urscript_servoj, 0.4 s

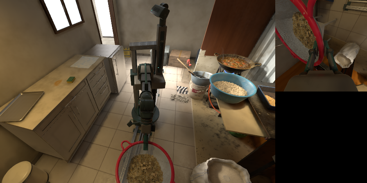R joints 4 107 156 156 -2 -70 -86, 922 -70 378, 59 -8 -80, -80 11 -59, 15. Torso joints 555. Base. Camera 1230 -95 1053, -75 0 -66, 4 100 -5
servoj([0.0717, 1.8606, 0.156, 0.156, -0.0365, -1.2258, -1.5066])
rq_move(215)
set_torso([0.555])
set_base([0.000, 0.000, 0.0000])

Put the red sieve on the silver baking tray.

servoj([0.0724, 1.8603, 0.155, 0.155, -0.0384, -1.2147, -1.5061])
rq_move(254)
set_base([0.051, -0.016, -0.2644])
